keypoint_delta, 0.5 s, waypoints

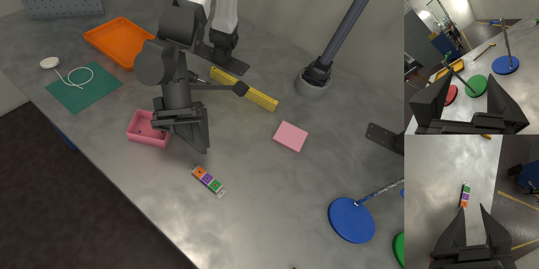R 34 431 261, 18 75 -64, -22 -60 -77, 35. L 519 400 148, -73 17 -66, -42 65 64, 75. Camera 1333, 5 83 56, 100 -7 0

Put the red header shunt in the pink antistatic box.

R495519430561495549530543552
